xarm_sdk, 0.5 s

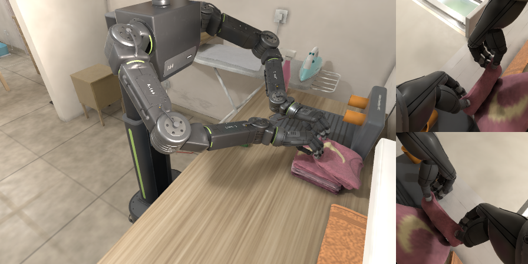R 663 -18 114, 72 10 -68, 64 29 72, 3, tips 14 35 103, 17 50 105, 4 49 105, -10 45 103, -23 45 92. L 663 83 114, 72 -10 -68, -63 29 -72, 3, tips 14 -32 105, 17 -49 106, 3 -48 105, -11 -41 103, -23 -42 92. Base. Camera 661 -698 647, -43 66 -62, 84 55 0
right.set_servo_cartesian([663.1, -18.2, 114.3, 133.7, 8.2, 105.9])
right.set_gripper_position(27)
right.move_thumb(14.4, 34.5, 102.8)
right.move_index(17.0, 49.9, 105.3)
right.move_middle(3.7, 49.3, 105.2)
right.move_ring(-10.3, 44.5, 102.6)
right.move_little(-23.5, 45.0, 91.9)
left.set_servo_cartesian([662.7, 82.7, 114.4, -133.5, 8.3, -105.8])
left.set_gripper_position(34)
left.move_thumb(14.0, -32.4, 104.6)
left.move_index(17.4, -48.5, 106.3)
left.move_middle(2.9, -47.9, 105.3)
left.move_ring(-10.9, -41.2, 102.6)
left.move_little(-22.9, -42.4, 92.1)
base.move(0.0, 0.0, 0.0)

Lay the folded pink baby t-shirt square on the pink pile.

right.set_servo_cartesian([644.5, -18.7, 91.5, 133.4, 8.0, 105.9])
right.set_gripper_position(0)
right.move_thumb(14.3, 46.6, 97.7)
right.move_index(16.7, 39.1, 101.3)
right.move_middle(3.9, 45.3, 103.6)
right.move_ring(-10.0, 44.5, 101.8)
right.move_little(-23.4, 45.5, 91.9)
left.set_servo_cartesian([643.3, 83.0, 91.2, -133.6, 8.3, -105.8])
left.set_gripper_position(0)
left.move_thumb(13.3, -40.4, 102.1)
left.move_index(17.4, -41.3, 104.3)
left.move_middle(3.2, -43.8, 103.6)
left.move_ring(-10.7, -41.3, 102.2)
left.move_little(-22.8, -42.4, 92.1)
base.move(0.0, 0.2, 0.0)
